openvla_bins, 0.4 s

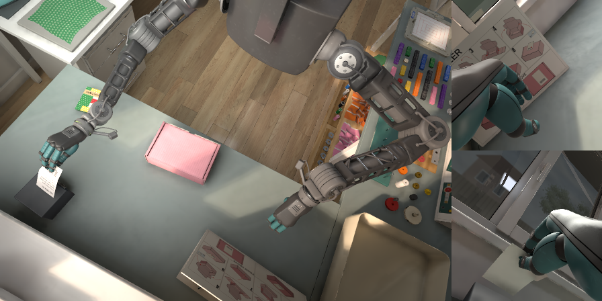R -534 51 834, -54 84 12, -14 5 -99, 0, tips 15 43 124, 21 54 125, 4 53 125, -12 49 121. L 163 208 871, -16 38 91, 69 -61 38, 36, tips 15 -21 125, 21 -72 125, 4 -72 126, -13 -73 122. Base. Camera 1814, 13 -34 -93

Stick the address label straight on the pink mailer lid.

188 118 117 128 128 128 0 128 128 128 128 128 128 128 128 128 128 128 128 128 128 128 128 128 128 96 128 128 128 128 128 128 128 128 128 128 128 128 128 128 128
